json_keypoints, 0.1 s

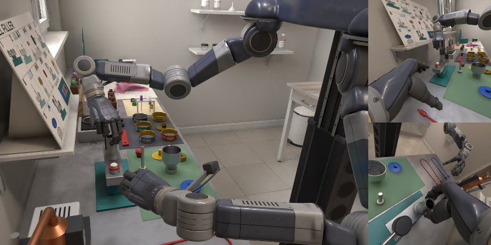R 549 -238 184, 0 0 -100, -43 90 0, 25, tips 14 26 124, 24 67 126, 6 66 125, -10 40 62, -21 40 56. L 471 46 175, -13 -66 -74, -67 61 -42, 96, tips 15 12 123, 21 -106 124, 4 -106 125, -13 -107 122, -28 -104 102. Base. Camera 582 624 619, -28 -87 -40, -96 29 5
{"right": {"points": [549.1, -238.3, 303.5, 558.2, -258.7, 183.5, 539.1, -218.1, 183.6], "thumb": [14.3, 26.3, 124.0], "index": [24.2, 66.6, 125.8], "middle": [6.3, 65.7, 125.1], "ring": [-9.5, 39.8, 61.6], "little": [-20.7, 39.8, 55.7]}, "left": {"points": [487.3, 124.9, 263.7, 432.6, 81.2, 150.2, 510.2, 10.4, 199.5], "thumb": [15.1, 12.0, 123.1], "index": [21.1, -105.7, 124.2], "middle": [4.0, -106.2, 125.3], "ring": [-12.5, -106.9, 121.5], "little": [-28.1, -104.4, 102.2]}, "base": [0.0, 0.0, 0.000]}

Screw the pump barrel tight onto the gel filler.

{"right": {"points": [547.6, -238.2, 302.9, 547.5, -253.2, 182.9, 547.5, -223.5, 182.8], "thumb": [19.7, 65.3, 106.0], "index": [20.3, 42.6, 116.8], "middle": [5.3, 45.7, 116.1], "ring": [-9.5, 39.8, 58.6], "little": [-20.8, 39.7, 53.7]}, "left": {"points": [487.0, 124.9, 263.8, 432.4, 81.2, 150.4, 509.9, 10.4, 199.6]}}
